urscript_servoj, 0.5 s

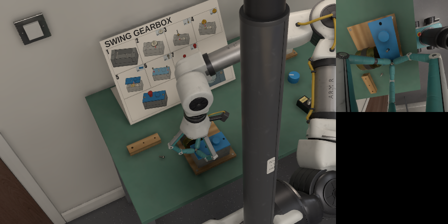R joints 137 35 -117 123 -66 72 121, 394 -64 53, 1 0 -100, -71 71 -1, 8, tips 0 -11 167, 9 5 167, -9 5 166. Torso joints 218. Base. Camera -141 218 1055, 57 -22 -79, -44 -89 -7
servoj([2.3958, 0.6160, -2.0444, 2.1418, -1.1598, 1.2577, 2.1173])
rq_move(244)
set_thumb([0.000, -0.011, 0.167])
set_index([0.009, 0.005, 0.167])
set_middle([-0.009, 0.005, 0.166])
set_torso([0.218])
set_base([0.000, 0.000, 0.0000])

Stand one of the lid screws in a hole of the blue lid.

servoj([2.3889, 0.6223, -2.0505, 2.1398, -1.1694, 1.2555, 2.1108])
set_thumb([0.000, -0.010, 0.167])
set_middle([-0.008, 0.005, 0.166])
set_base([0.000, 0.000, -0.0002])
